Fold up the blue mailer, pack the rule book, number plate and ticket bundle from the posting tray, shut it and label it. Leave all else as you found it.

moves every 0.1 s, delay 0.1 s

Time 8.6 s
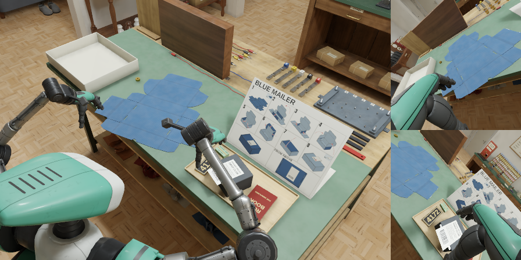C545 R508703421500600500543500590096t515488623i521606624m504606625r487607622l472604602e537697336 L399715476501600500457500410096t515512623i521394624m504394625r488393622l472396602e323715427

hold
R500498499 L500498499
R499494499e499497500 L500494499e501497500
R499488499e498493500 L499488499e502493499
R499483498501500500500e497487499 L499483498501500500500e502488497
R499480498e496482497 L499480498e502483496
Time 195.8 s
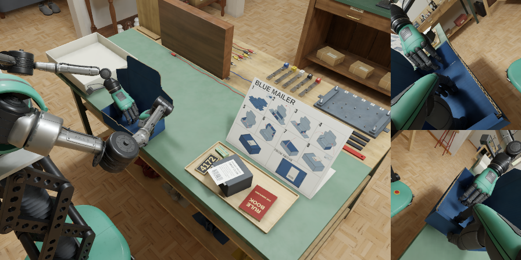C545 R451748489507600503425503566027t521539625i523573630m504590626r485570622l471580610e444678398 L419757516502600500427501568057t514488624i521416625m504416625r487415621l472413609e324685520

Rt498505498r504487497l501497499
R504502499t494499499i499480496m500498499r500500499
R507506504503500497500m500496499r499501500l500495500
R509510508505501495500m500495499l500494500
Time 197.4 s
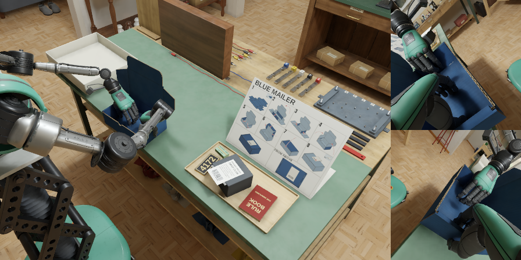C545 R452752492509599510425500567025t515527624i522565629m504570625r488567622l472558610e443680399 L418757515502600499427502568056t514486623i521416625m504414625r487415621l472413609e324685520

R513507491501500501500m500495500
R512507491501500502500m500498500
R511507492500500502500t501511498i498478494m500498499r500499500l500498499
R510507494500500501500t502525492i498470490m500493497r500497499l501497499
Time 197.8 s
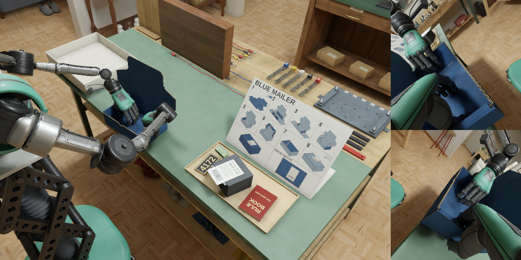C545 R454752491505599514425495566025t515527624i522567629m504568626r488567622l472562610e442681398 L419757515502600500427502569054t514484624i521416625m504414625r487415621l472413609e324685520

R509506494501500501500t504536484i497463486m500489496r500495499l501496499
R509506493501501501500t504534484i496462485
R508506493500501501500i493463485r500496499l500497499
Rt504530485r501495499l500496499
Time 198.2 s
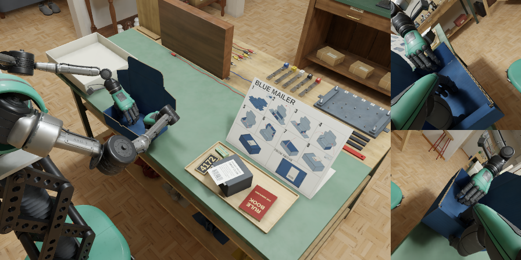C545 R455752490503599517425491565010t516537622i522562628m504564624r487564621l473562609e442681398 L419757515502600500427501569054t514484624i521416625m504414625r487415621l472413609e325685520

Rt504526486i497472488m501493497l501495499
R504504497499500500500i496470487
R504504497
hold
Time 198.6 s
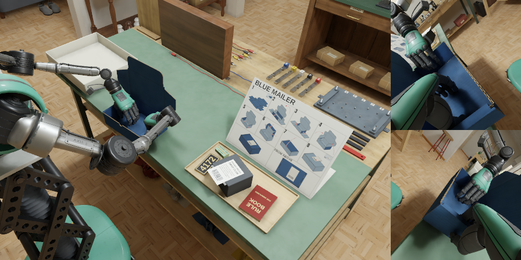C545 R456752490502599517425490565003t516541621i523558628m504560623r488562621l473562609e442682398 L419757515502600500427501569054t514485624i521416625m504415625r487415621l472413609e324685520

R504504497499501499500t503525487i496470487m500494498l500494499
R503505497502501494500t502518492i496474490m500496499l500495499e503499488
R502505498506502488500t501513495i497477492m500498500r499499500
R501506498509502484500t501510496i497480493l500495499
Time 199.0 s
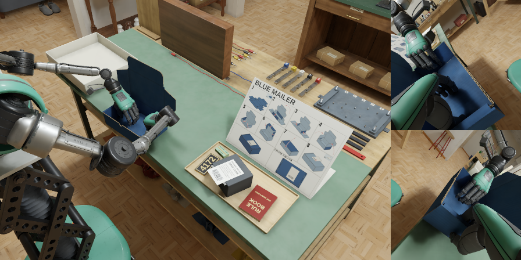C545 R456752490507598519424493565004t516540622i523558628m504560624r488561621l473561610e442681396 L419757515502600500427501569054t514485624i521416625m504415625r487415621l472413609e324685520

R501506499511502483500t500509497i497483494m500499500
R501507499512502484500t500508497i498485495m500501500
R503507499514501485500t500508498i498486496m500501500
R504508499514500486500t500508497i498489496
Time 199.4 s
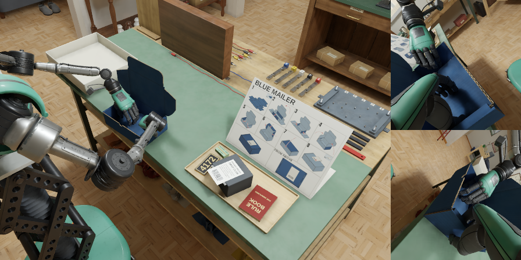C545 R455752490529590533425499567006t516537623i523555627m504560624r487561621l472558609e442682386 L419757515502600500427501569054t514485624i521416625m504415625r487415621l472413609e325685520

R504508500513501487500i498489497
R504508500509501491500l500498500
R504509500506500494500t500506498
hold
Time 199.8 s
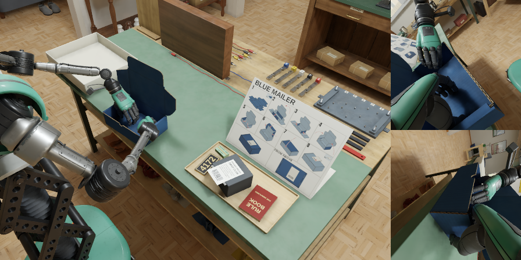C545 R456753490541579546426500567006t515538622i522557627m504561624r487561621l471559610e440685378 L419757515502600500427501569054t514485624i521416625m504415625r487415621l472413609e324685520

Rl501496499
hold
R504505500l502496499
L496507503
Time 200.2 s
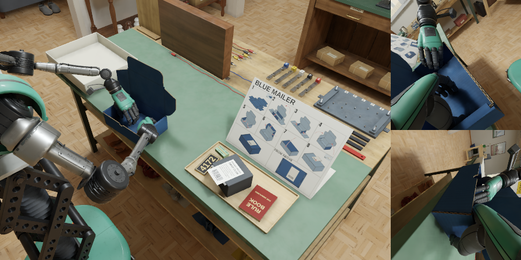C545 R456754491543577548425500566006t514537622i522557627m504561624r487561621l470558610e439686378 L419757515502600500427501569054t514485624i521416625m504415625r487415621l472413609e324685520

Rm500501500 L499491504499497501500
L504470505499493501500
L508451507499490500500m500502500r500501500l500501500
L507446508500490499500t501507500i500499500m500500499l500500499e490482516
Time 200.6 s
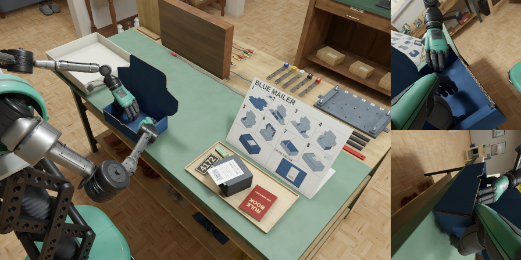C545 R456754491542577548425500566007t514538622i522558628m504561624r487561621l471555609e439686378 L421750515500600499423501564054t514485624i521416625m504416626r487415621l472413609e323683522

Rt500505498i499483495 L499454511500490499500t501509500l500499500
Rt501503499i498478493 L494473510t501512500m500499500l500499500
R502501498499500499500 L499513499500503500500t500515499
Lt500517498
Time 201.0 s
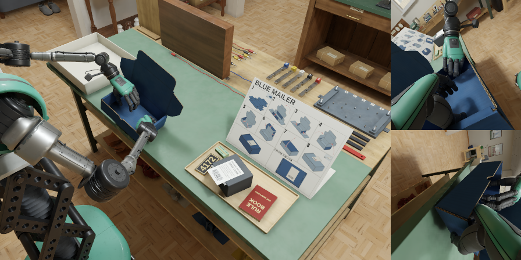C545 R454753493541577549425498566009t515542621i521567629m504565625r487561621l472555609e439686378 L422737516500600500418501557052t516482625i521416625m504416625r487416621l472413609e320679526

Rt501503500i500478494 Lt499515498
R501501501500500500500t502508497i500490497l501499500 Lt499501499r500499500
Rt502511497i500492498 L499500499t499495500
R500501499 L497494502499499499500t500493501
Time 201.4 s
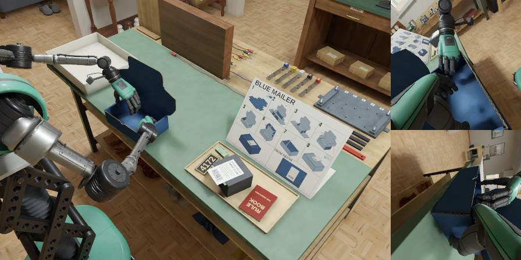C545 R455753492542577549425499566008t515535623i522554627m504562624r487561621l472555609e439686378 L422741516501600500420501560066t515497624i521416625m504416625r487415621l472413609e322680525

R501503498 L493484506499496499500
R501505498499501500500 L489475510499493499500
R502506497499501499500 L487472511499492499500
R502506497 L481472514499491499500
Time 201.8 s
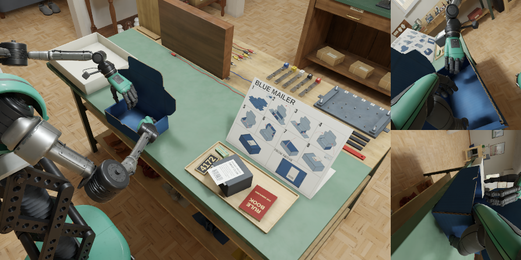C545 R456754492543577548425500567007t515536623i522555627m504562624r487561621l472556609e439686378 L419734519502600499416503554061t515491624i521416625m504416625r487415621l472413609e317678527

R502506497 L471473518499489498500
L462473521498487498500
Rt503510496i499491497 L459473522498487498500
L459473523499487498500
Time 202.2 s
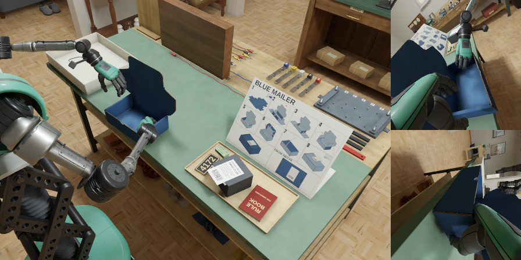C545 R456754491543576548425500567007t514537623i522556627m504562624r487561621l472556609e439686378 L406723526506600498408506540060t515491624i521416625m504416625r487415621l472413609e302672530

L459473523499487498500
L468479517499490499500
L485489508
L498498502499499500500
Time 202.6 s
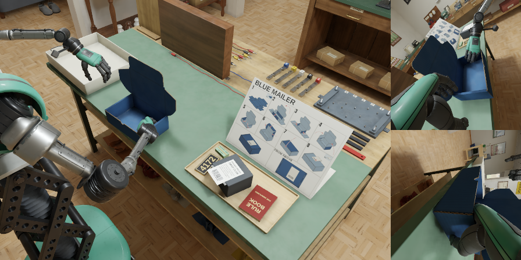C545 R456754491543576548425500567007t514537622i522556627m504562624r487561621l472556609e439686378 L391713534509600498404509525060t515491624i521416625m504416625r487415621l472413609e283660530

hold
hold
B503500500
B510500500
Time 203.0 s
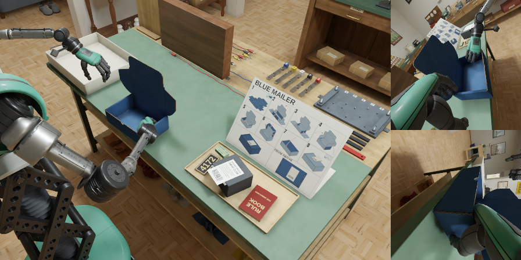C545 R456754491543576548425500567007t514537622i522556627m504562624r487561621l472556609e439686378 L391713535509600497403510524060t515491624i521416625m504416625r487415621l472413609e282659530

B519501500
B527501500
B533502500
B534502500
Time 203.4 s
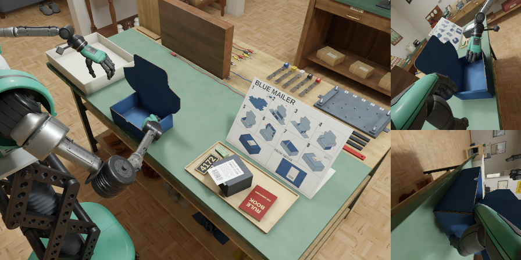C545 R462754496543576548425500567007t515537622i522556627m504562624r487561621l472556609e443686382 L397713540509600498404510524060t515491624i521416625m504416625r487415621l472413609e287659535

B530502500
B523500500
B513500500
hold
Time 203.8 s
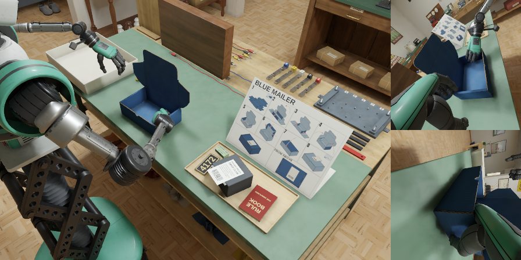C545 R470754505543577548425500567007t515536622i522556627m504562624r487561621l472556609e452686391 L406714549509600497403509524060t515491624i521416625m504416625r487415621l472413609e295659544

hold
hold
Ri499490497l502497499
hold
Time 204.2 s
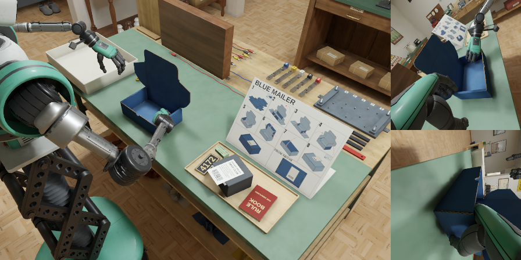C545 R470754505543577548426500567007t515536622i522556627m504562624r487561621l472556609e453686392 L406713548509600497404510525060t515491624i521416625m504416625r487415621l472413609e296659544

hold
hold
R500500500t503510497i499491497l501498499
R500499500t501505499i500496499l500499500
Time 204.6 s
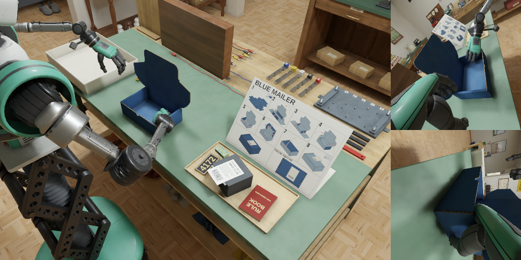C545 R470754505543577548426500567007t515536622i522556627m504562624r487561621l473555609e453686392 L406713549509600497404509525060t515491624i521416625m504416625r487415621l472413609e296659544

R500498500t499500500i500501500l500501500
Rt500499500m500501500r500501500
R501496501499500501500t500499500i500502500m500502500r500502500l500502500
R503486502495500506500t500499499i500506501m500503500r500503500l500503500
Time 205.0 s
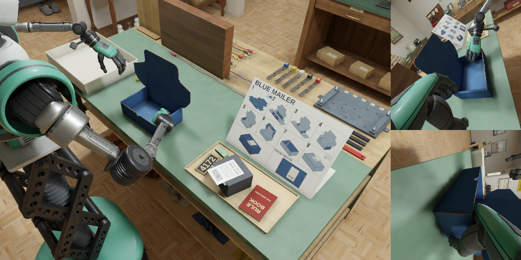C545 R470754505543577547426500567010t515534623i522555627m504562624r487561621l473556609e453685392 L406713549509600497404509525060t515491624i521416625m504416625r487415621l472413609e296659544

R506474503489499512500t500498499m500504500r500504500l500504500
R506465500485499516500t500489501i500514499m500510501r500510500l500510500
R504460496483500516500t500483502i499520497m500515501r500514501l498517500 L499500500
R503459486483501513500t500480502i499521498m500518501r500516501l499518501 L495499500
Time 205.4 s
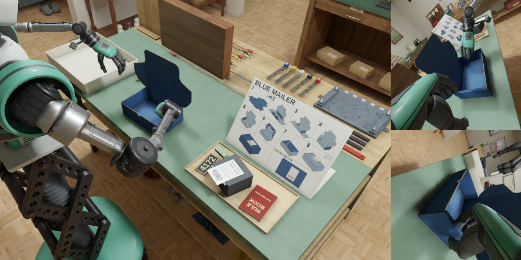C545 R471744505528589535425498566024t515527623i521563628m504570625r487569621l473564609e457681395 L406713549509600497404509524060t515491624i521416625m504416625r487415621l472413609e296659544

R505462476486501510500t500480501i500521499m500519501r500518501l498522500 L489498501500499500500
R512473465491500506500t500481500i500518500m500518500r500517500l500519498 L479497502500498501500
R519483458t500481500i500517500m500518500r500517499l501517495 L471496502500497502500
R523491453t500482498i500517499m500515499r501515500l502511495 L466496502501496502500
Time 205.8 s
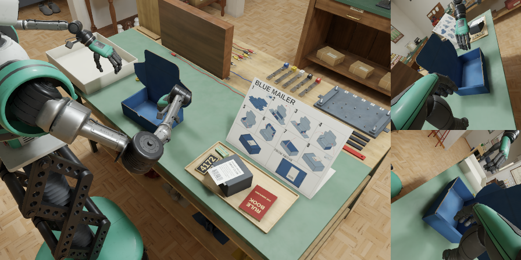C545 R474731494518596520425500567074t515502625i521590626m504594626r487591622l471591609e463673393 L400713549508600497403509523060t515491624i521416625m504416625r487415621l472413609e292655544

R526493452501499500500i500513499m500510500l500512494e501482463 L465496503500496501500
R526494452r500507500l499510495 L464496503500496501500
R526493452501499499500i500502499r500504500l499506497 L464496504500497502500
R526494452l499505498 L463496504500497502500
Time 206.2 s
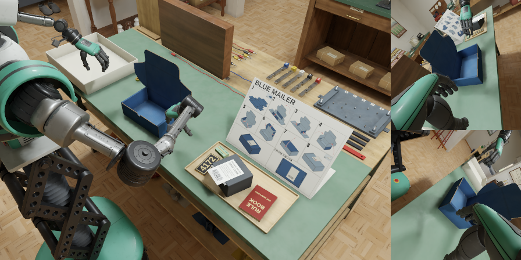C545 R485728474518596521425499566096t515488623i521604625m504606625r488605622l472601604e463667378 L385711551507600499402507517060t515491624i521416625m504416625r487415621l472413609e282639541

R526494452501499499500 L464496504500496502500
R526494452 L464496503500496502500
R526493452501499499500 L464495503500496502500
R526493452 L463495504500496502500
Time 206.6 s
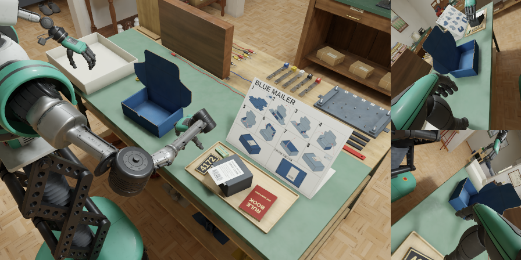C545 R495725454519595523424500565096t515488623i521601626m504607626r488607622l472604602e461659366 L370709552504600500401504512060t515491624i521416625m504416625r487415621l472413609e277621535

R526493452501500499500 L463496504500497502500
R526494452501500499500 L464496504500497502500
R526494452501499499500 L464496503500497502500
R526494453501499499500 L464496503499496502500
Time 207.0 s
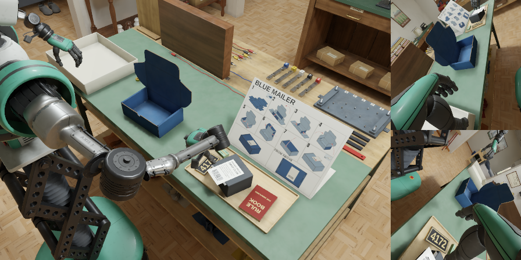C545 R506722435521595525423500564096t515488623i521601626m504606626r488607622l472604602e458652358 L355707554502600500400502507060t515491624i521416625m504416625r487415621l472413609e272611525

R524494456501499499500 L466497503500496501500
R516496472 L478498502500498501500
R506498489
hold
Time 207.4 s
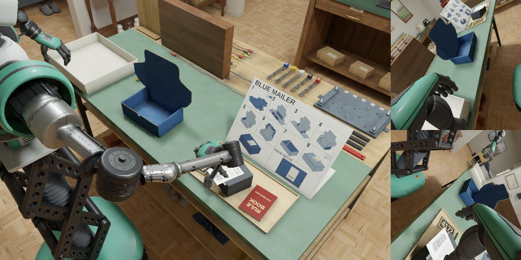C545 R514720420522594527422500563096t515488623i521601626m504606626r488607622l472604602e457648356 L344706555501600500400501503060t515491624i521416625m504416625r487415621l472413609e267608516

R500500501
hold
hold
R499500499
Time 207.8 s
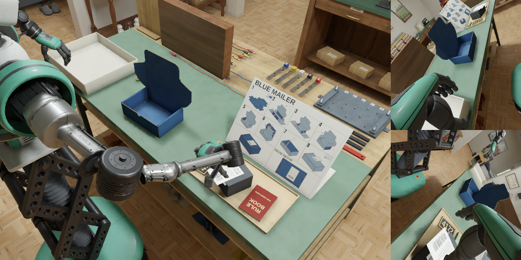C545 R514720420522594526422500563096t515488623i521601626m504606626r488607622l472604602e457648356 L344707555500600500400500504060t515491624i521416625m504416625r487415621l472413609e267608517

R499500499 L501499499
hold
hold
hold
Li500499501
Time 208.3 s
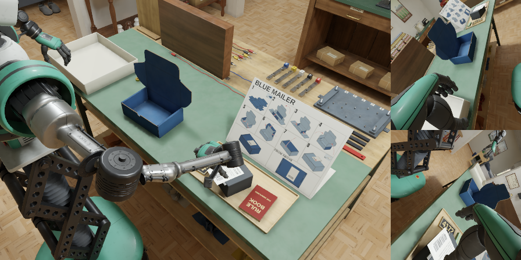C545 R514720420522594526422500563096t515488623i521601626m504606626r488607622l472604602e457648356 L344706555500600500400500504060t515491624i521416625m504416625r487415621l472413609e267608517

Lt500505501i501494502m500497501r500507499l500502500
Lt500513500i501488501m501489501r500523490l502518500
Lt500518499i502483499m502483500r502541468l506540486
Lt500516498i502488498m502482499r503536453l507545462
Li502491498r502520461l503527454
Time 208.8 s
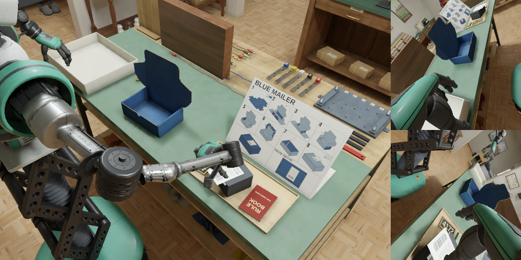C545 R514720420522594526422500563096t515488623i521601626m504606626r488607622l472604602e457648356 L344706555500600500400500504084t515503625i522403626m505405626r488441609l475434608e267608517

Li501496499l501507469
Ll500498486
Lr500500498
Rl501499501 Lr501500498
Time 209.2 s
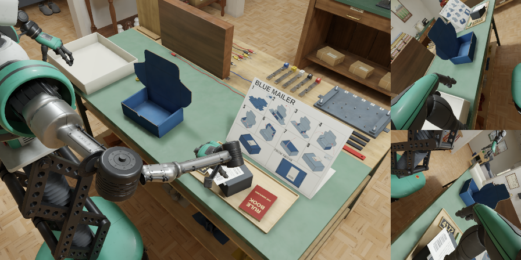C545 R514720420522594526422500563096t515488623i521601626m504606626r488607622l472604602e457648356 L344706555500600500400500504096t515512623i524394624m506394625r490461570l478461563e267608517

Ri501505499r500492501l501498501 Lr501500498l500500499
Ri502505499m501500500r500464497l502479507 Lr500500498
Rm502500500r501438471l505449498 Lr500499497
Ri502501500r502447451l507438471
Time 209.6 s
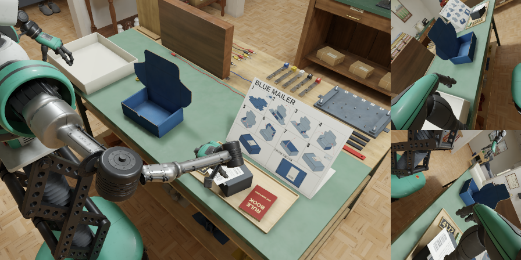C545 R514720420522594526422500563096t515488623i522605624m504606626r488594623l473598605e457648356 L344706555500600500400500504096t515512623i524394624m506394625r490461568l479461560e267608517

Rr502472450l505459453
Rr501495472l501486462
Rl500500484
Rr500500498l500501496
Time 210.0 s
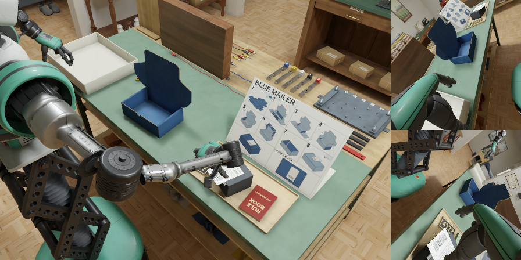C545 R514720420522594526422500563096t515488623i524606624m506606626r490540569l479538565e457648356 L344706555500600500400500504096t515512623i524394624m506394625r490460566l478461560e267608517

Rr500500499l500501497 B501498500
Rr500500499l501500498 B505491500
Rl501500498 B512478500
L503499499 B520465500
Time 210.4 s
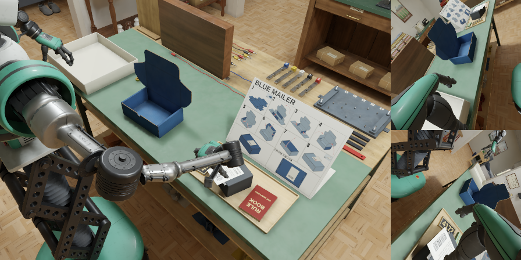C545 R515719419522594526422500563096t515487623i524606624m506606626r490540567l478539560e459648355 L345707555500600500400500504096t515512623i524394624m506394625r490460566l478461560e269608516

B525455500
R507505497 B528449500
B529447500
B528450501
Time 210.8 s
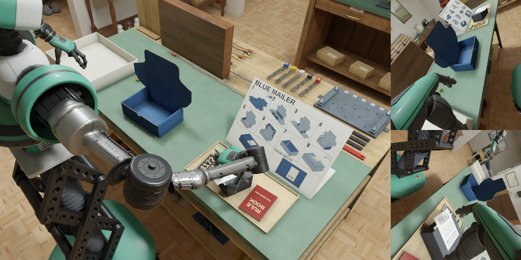C545 R534720413522594526423500563096t515487623i524606624m506606626r490540566l479539559e477647349 L364706548500600500400500504096t515512623i524394624m506394625r490460566l478461560e287608510

B524458501
B518469500
B510482500
hold
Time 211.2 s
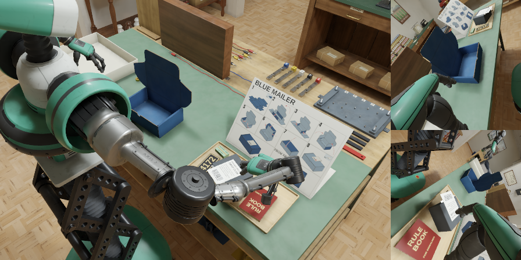C545 R554720406521594527422500563096t515487623i524606624m506606626r490540566l479539559e496647343 L384706542499600500400499503096t515512623i524394624m506394625r490460566l478461560e306608504

hold
hold
hold
hold
